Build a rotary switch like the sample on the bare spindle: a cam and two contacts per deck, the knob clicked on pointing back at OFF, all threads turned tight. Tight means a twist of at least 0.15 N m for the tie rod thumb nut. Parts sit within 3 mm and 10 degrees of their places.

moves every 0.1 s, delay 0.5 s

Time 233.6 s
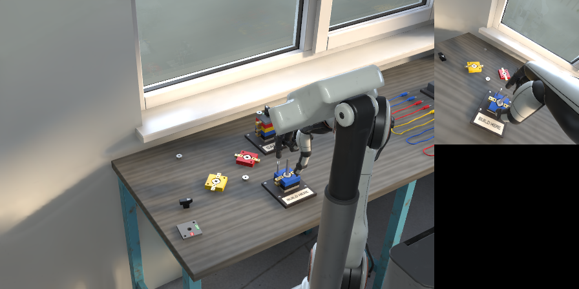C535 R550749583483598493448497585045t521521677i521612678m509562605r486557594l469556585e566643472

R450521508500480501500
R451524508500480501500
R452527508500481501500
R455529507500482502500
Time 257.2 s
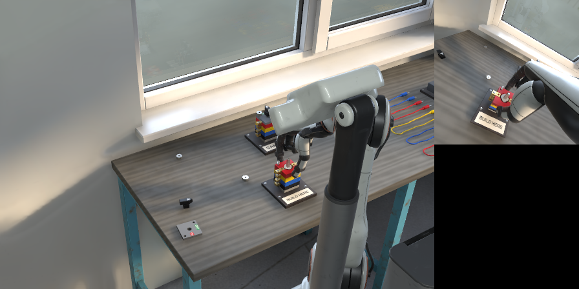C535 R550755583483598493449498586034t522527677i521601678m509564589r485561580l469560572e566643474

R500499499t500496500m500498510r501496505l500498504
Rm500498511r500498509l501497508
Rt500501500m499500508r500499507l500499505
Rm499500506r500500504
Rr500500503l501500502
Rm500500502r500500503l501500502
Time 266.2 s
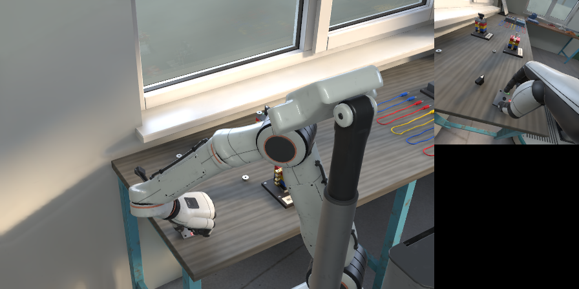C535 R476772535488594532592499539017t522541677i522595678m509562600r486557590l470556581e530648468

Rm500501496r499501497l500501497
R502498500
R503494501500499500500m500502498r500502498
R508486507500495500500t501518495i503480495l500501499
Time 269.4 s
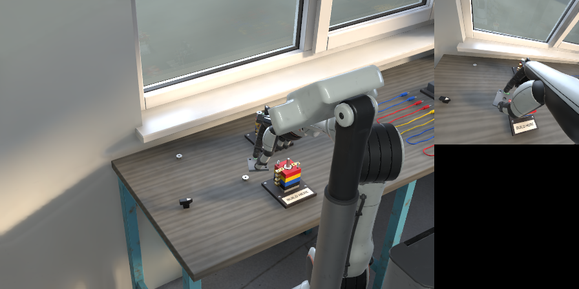C535 R528741573466594500495498600018t522541677i522595679m509564589r486561579l469560572e564642446

R532504513500481500500
R522507509499487500500
R512507505499493500500
R504505501
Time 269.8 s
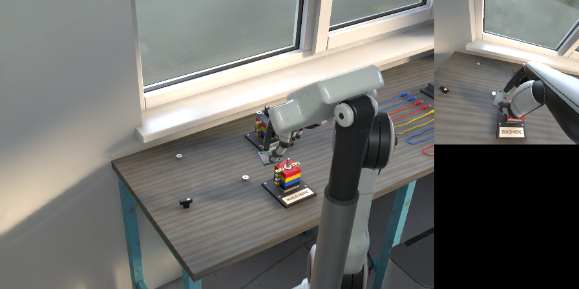C535 R538738578467594494472497596018t522541677i522595679m509564589r486561579l469560572e562641455

R501503499
Rt502522494i502478493
Rt501514496i501485496
Rt501511497i501488497
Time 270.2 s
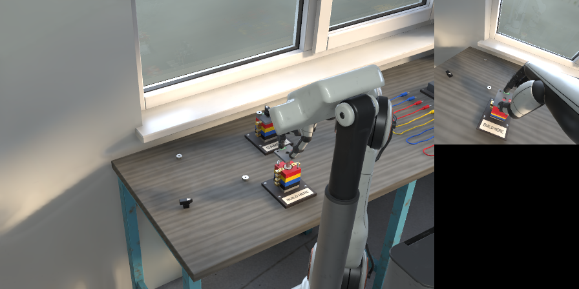C535 R550740583470594485450497587018t522541677i522595679m509564589r486561579l469560572e566643472

R500499500500499500500
hold
hold
hold
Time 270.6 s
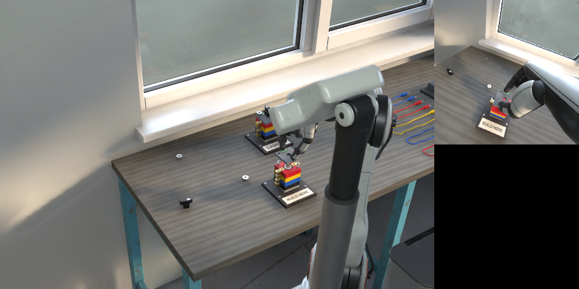C535 R551741583470594485449498586018t522541677i522595678m509564589r486561579l469560572e567643475

hold
hold
hold
hold
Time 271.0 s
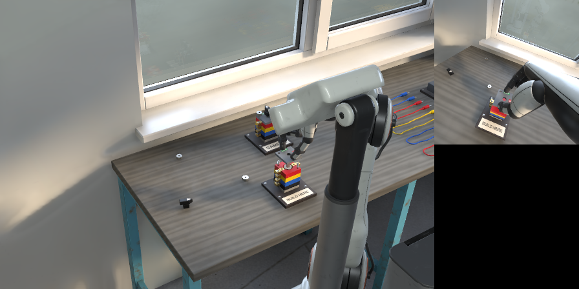C535 R551741583470594485449498586018t522540677i522595678m509564589r486561579l469560572e567644475

R499499499
hold
hold
R500499499
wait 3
R501501499499500501500
R503503498498501503500
R503504498498501505500
R502504498
R501505499499500501500
R500505499
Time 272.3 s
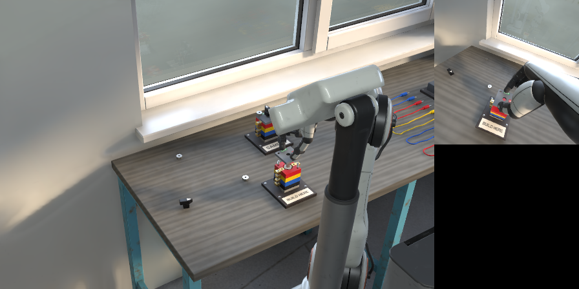C535 R550741583470594485449498586018t522540677i522595678m509564589r486561579l469560572e567643475

R500505500
R500504499
R500504499
R500503500
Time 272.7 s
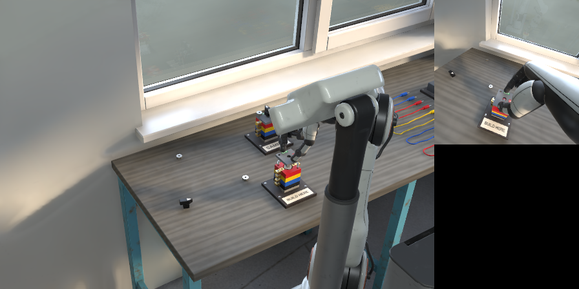C535 R551743582466592483449497586018t522540677i522595678m509564589r486561579l469560572e568644477

R500503500
R500503499
R500503499
Rt501514497i502485496
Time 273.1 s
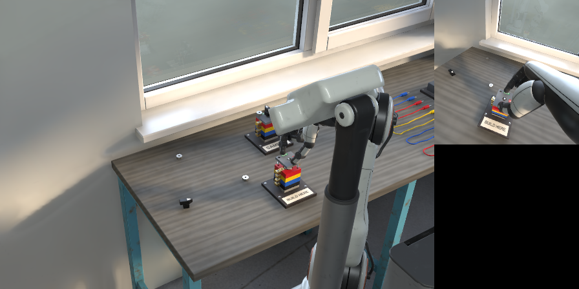C535 R551745582465592482449498586018t522540677i522595678m509564589r486561579l469560572e569644478

Rt501517496i502483495
Rt500511497i501488497
hold
R500500499
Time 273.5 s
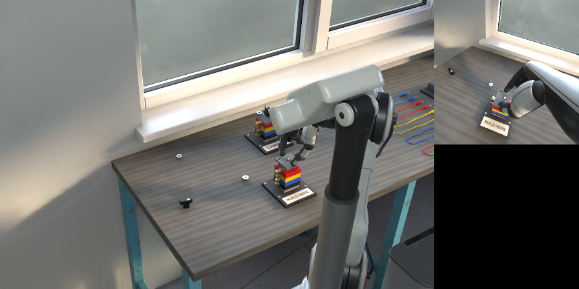C535 R551747582466592482449498586018t522541677i522595679m509564589r486561579l469560572e569645479

R500503499
R500506499
R500507499
R500505499
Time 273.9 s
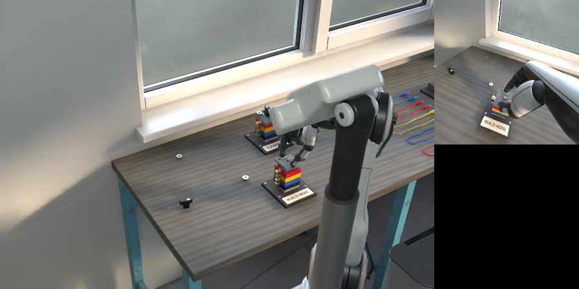C535 R551747582466592482449498586018t521541677i521595678m509564589r486561579l469560572e569645479

R500503499
hold
hold
Rt501512497i502487497m500500501r499500500
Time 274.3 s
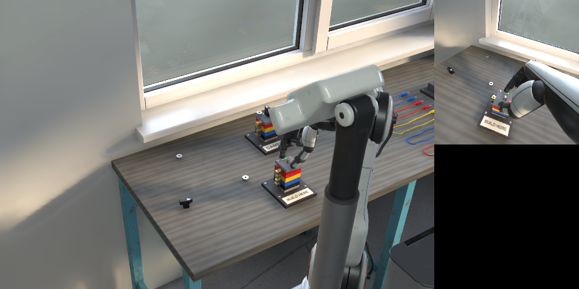C535 R551749582465592482449498586018t521540677i521595678m509564589r486561579l469560572e569645480

Rt501507498i502491498m500498504r500499502l501499502
Rt500499500i500499499m500495508r500498506l501497507
Rt500494500i500503499m500500510r500497512l502495509
Rt500493501i500504500m500500507l501497509
Rt500492500i500504500m500500504r500500505
Ri500501500m499500503r500500503
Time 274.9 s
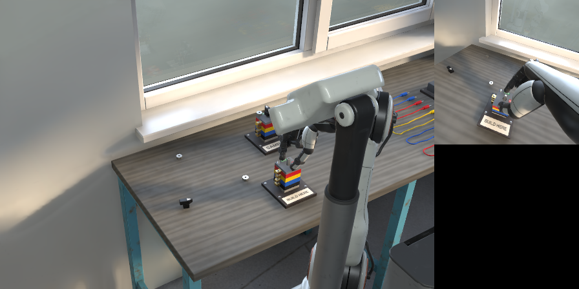C535 R551750582466592482449498586018t521541676i521595678m509564589r485561579l469560572e569645481

Rt500499500m499500503l500500502
Rt500501500m500500503r500499502
Rm500500503
Rt500501500m500501503
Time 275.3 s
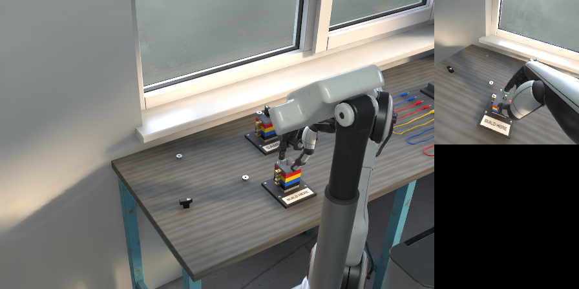C535 R551750582466592482449498586024t522535677i522599678m509562600r486557591l470555582e569645481

R500498499
R500494499
R500489499
R500482500
R500479500
R500481499
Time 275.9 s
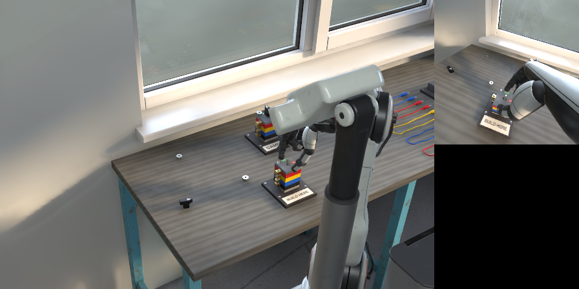C535 R551750582466592482449498586026t522533677i522600678m509561604r486557594l469555585e569645481

R500487499
hold
R500498500
hold
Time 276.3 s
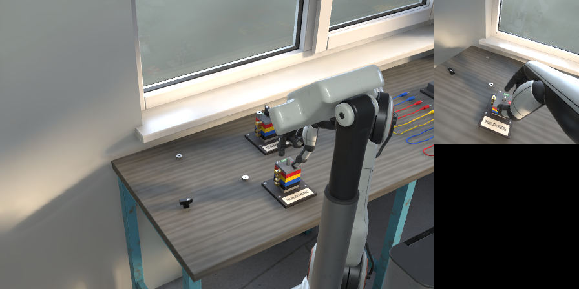C535 R551746582466592482449498586026t522534677i522600678m509562605r486557594l469555585e569644479

hold
hold
Rt500494501i499508502
Rt499478503i499519503
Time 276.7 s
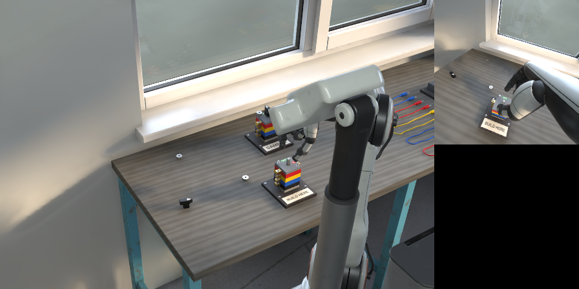C535 R551740582466592482449498586026t522534677i522600678m509562605r486557594l469555585e568644476

Rt499463501i499537500
Rt500461497i500535497
Rt501473496i501523497
Ri501512497
hold
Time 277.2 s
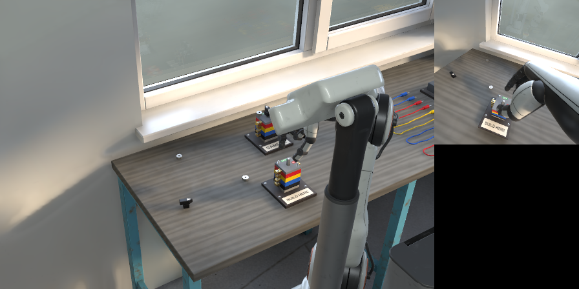C535 R551740582466592482449498586033t521530677i521605679m509562605r486557594l469555585e568644476

hold
hold
Rt500504501i500499500
R497499500501499499500t500510502i500493501
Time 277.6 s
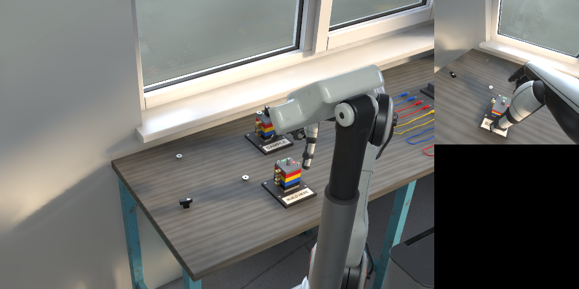C535 R551740582466592482449498586097t521486676i521645677m509562606r486557594l469555585e568644476

R494499502502499498500t500515501i500489500
R489499504503498497500t500513500i500493499
R485499506503496495500t500510499i500495498
R483499507504496494500t500510500i500494499
R482498507504496495500t500513500i500489500
R483498506505496496500t500512500i500488500
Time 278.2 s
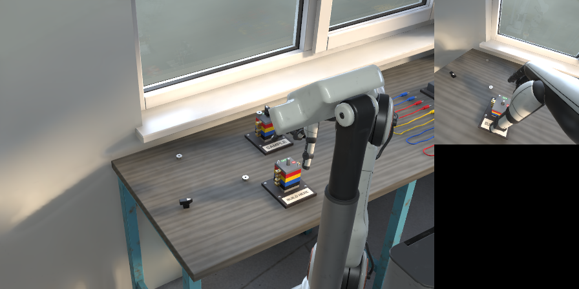C535 R551740582466592482449498586090t522489676i522639679m509562606r486557594l469555585e568644476

R484499507505496495500t500510500i500488500
R483499506505496495500t500509495i500488492
R483499506505497495500t500509488i500488485
R484498506505497496500t500509484i501488480
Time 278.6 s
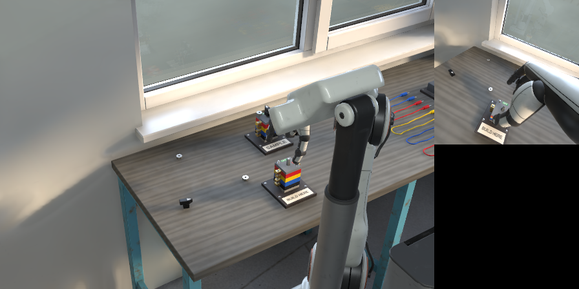C535 R545740585473595485445498583069t522505676i522629678m509562606r486557594l469555585e566644476

R484498507505496496500t500504491i502490487
R484500507505496495500t501505490i502490494
R483502506505496496500t502509493i501498499
R485504505505496496500t500504497i500499500
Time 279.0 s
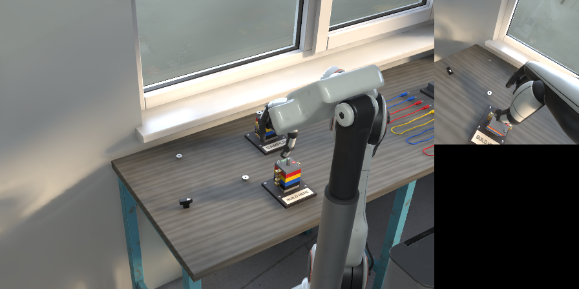C535 R538740589482598490439497579046t522520676i522612676m509562606r486557594l469555585e564644476

R488507505505497496500t500502500i501497499m500500499r500501499l501501499
R489510504504498497500t500497499i500498500m500499500r500501500l501500500
R492513503503498499500t501501498i500498500m500500501
R494515502503498499500t501503498m500500501r500500501
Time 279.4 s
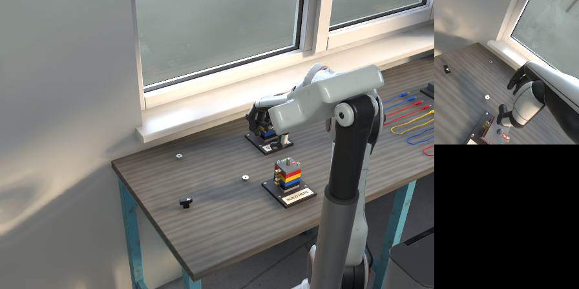C535 R532740592489599495435497576029t523530660i524597657m509562605r486557594l469555585e563644477

R496516501t500504499i500498499
R497515500t501508498i501493497m500500496r500500497l500501497
R498516500501500500500t500501500i500499500m500500499r500499500l500500499
R499517500t500504499i500497499m500500499r500500499l500500499
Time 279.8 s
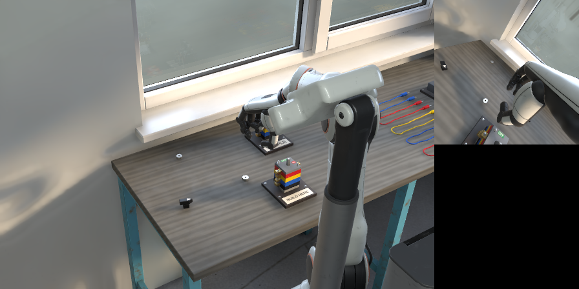C535 R526743595496600501431496572023t523534656i525594656m509562605r486557593l470556584e561644478

R499517500501500500500t500500501i499503501m500500502r500500502l500500502
R500516499t500500501l500500501
R500516499i499503501r500500501
R501516499i500501501
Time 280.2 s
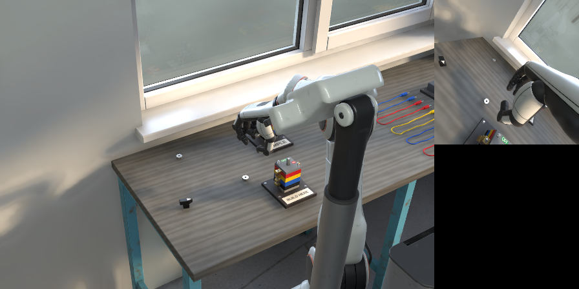C535 R524750596497600503430496571017t524538654i525592655m509562605r486557593l470555584e560645481

R500516499
R500517499
R500516499
R501514499
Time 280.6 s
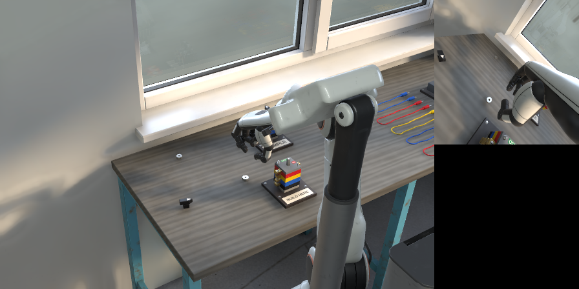C535 R523758597497600504429495571015t524541654i524592656m509561605r486557594l470556585e560646484

R501511500
R501508500
R500505499
R500502499
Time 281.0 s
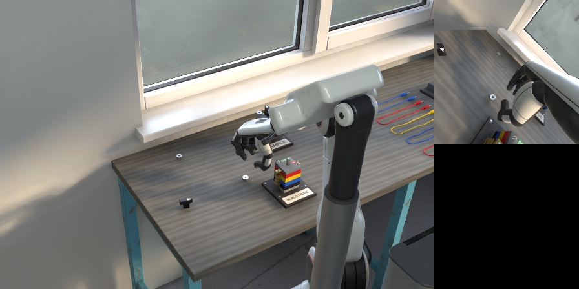C535 R523765597497600504430495571017t524540655i524593657m509561605r486557594l469555585e560647488

R500501499
hold
hold
hold
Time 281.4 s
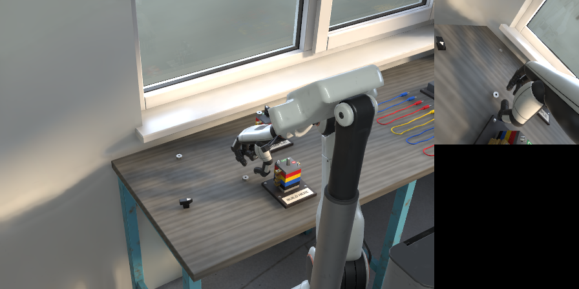C535 R524771597497600504429495571017t524540655i524593657m509561605r486557594l469555585e559648491

hold
hold
hold
R498501497
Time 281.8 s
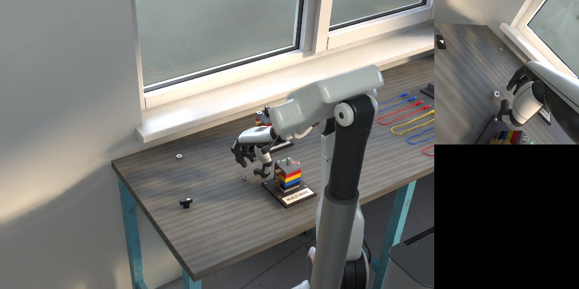C535 R523772597497600504430495571017t524540655i524593657m509561605r486557594l469555585e559649491

R495503494
R492506491
R491508490
R494510493
R497510496
R499507498500499500500
R500504499
hold
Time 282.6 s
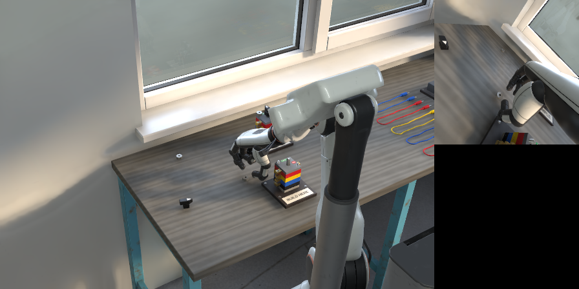C535 R521774595497600504430495571017t524540655i524593657m509561605r486557594l469555585e559648491

hold
hold
hold
hold
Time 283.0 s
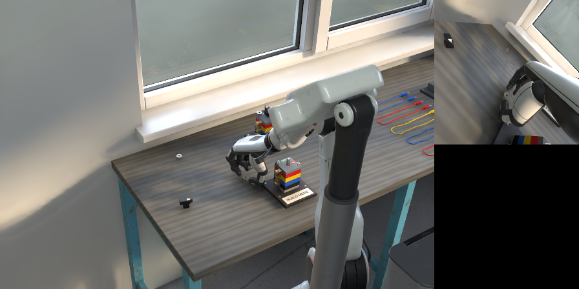C535 R519778593497600504429495570017t524540655i524593657m509561605r486557594l469555585e558649492

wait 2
Rt500506500i500495500
hold
Ri500495500
Ri501495500
Ri500495500
Rt500502500i500494500
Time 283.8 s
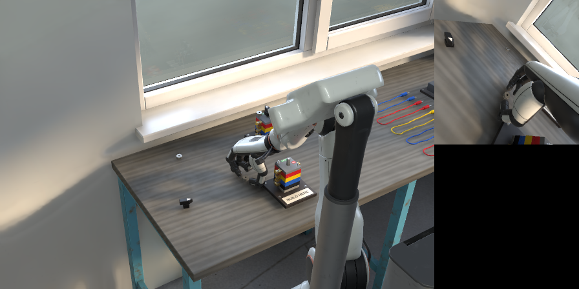C535 R519778593497600504429495570016t524540655i524593657m509561605r486557594l469555585e558649493

Rt500503500i500494500
Rt500504500i500498500
Rt501501499i501498498
Rt501504497i501494496m500500497r500501496l501501497
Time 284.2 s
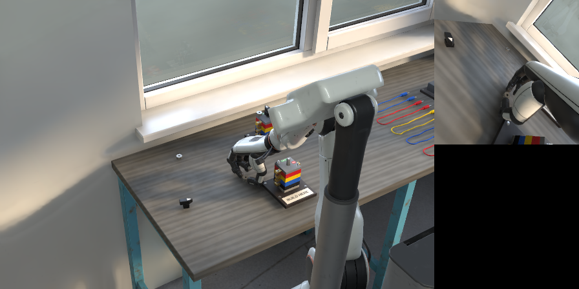C535 R519778593497600504429495570007t524546655i525587657m509561605r486557594l469555585e558649493

Rt501507496i502491495m500500495r500500496l501501496
Rr500500496
Rt501509497i502492497m500500495r500500496l501501496
Ri501492497m500500496r500500496
Rm500500496r500501496l501501497
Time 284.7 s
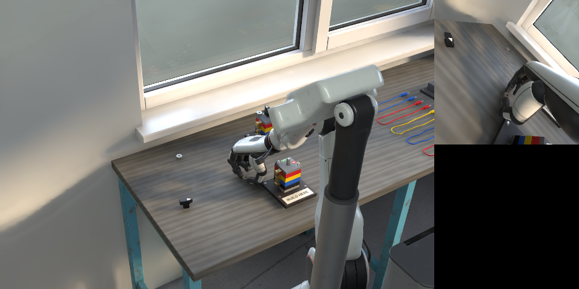C535 R519778593497600504429495570004t524547655i525584658m509561605r486557594l469555585e558649493

Ri501491496m500500496r500501496l500501497
Rm500500496r500501496l500500497
Rm500500496r499501496l500501497
Rm500501496r499501497l500501497
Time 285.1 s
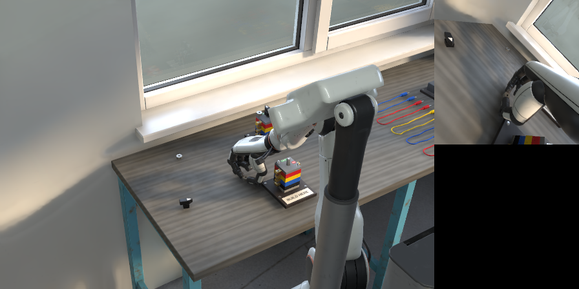C535 R519778593497600504429495570003t524548654i526582656m509562599r486557589l470557580e558649493

R501496499500501500500
R502492499m500502498r500502498l500501498
R506482498500504500500
R512469496500509500500
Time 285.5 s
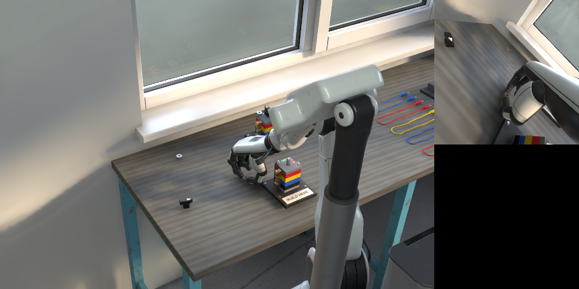C535 R519778593497600504429495570003t525548654i526582657m509562594r486558584l470558576e558649493

R518459493500513500500
R522454492500516500500
R524456492500518499500
R526460491499520499500
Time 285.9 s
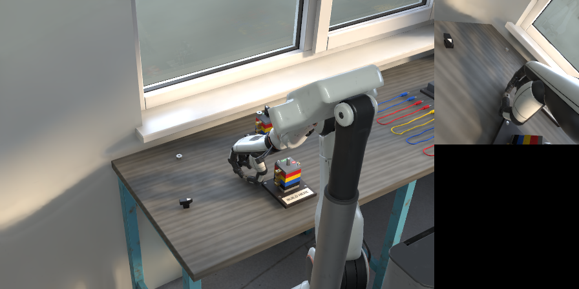C535 R520777593497600504430495571003t525548654i526582657m509563590r486559580l469559573e558649491

R527468491499520499500
R528478492499520499500
R527487492499520499500
R527493492499520499500
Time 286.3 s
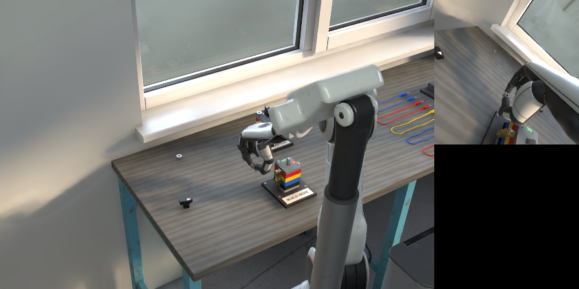C535 R527761590497600505443494582004t525548654i526582657m509564589r486560579l469560572e560644476

R528497492500520498500
R529501491499521498500
R528505491499520498500
R526510492499519498500
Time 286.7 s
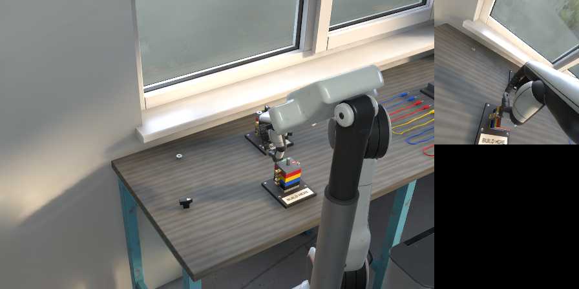C535 R538747587498600506471494595004t525548654i526582657m509564589r486560579l469560572e562641460

R521511494500515498500
R512510496500509499500
R505507498
R502505499499501498500
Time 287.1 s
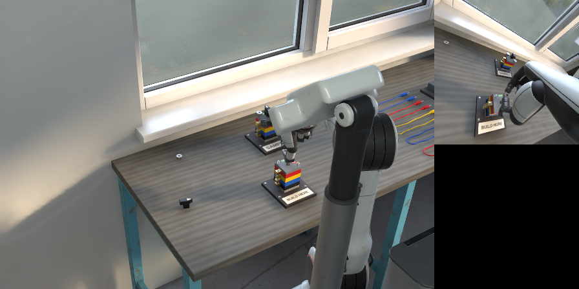C535 R550745583499600505501495600004t525548654i526582657m509564589r486560579l469560572e563642452

hold
R500500500
hold
hold
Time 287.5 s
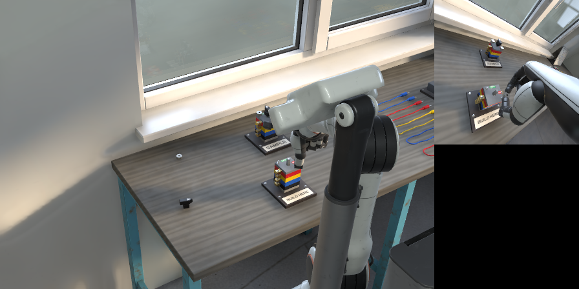C535 R558749580500600505523495597004t525548654i526582657m509564589r486560579l469560572e563642451

hold
hold
hold
R500501500
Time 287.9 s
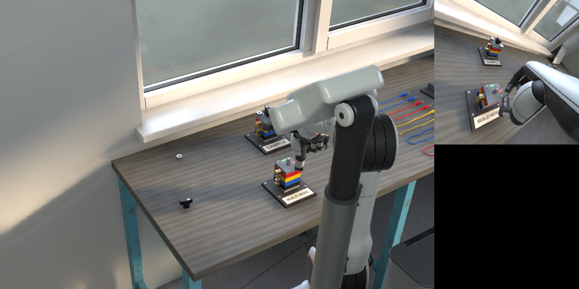C535 R559751580501600505524495597004t525548654i526582657m509564589r486560579l469560572e563642452

R500503502500500499500
R500504502
R500504501
R500504500
R500503499
R500503499
R500503499
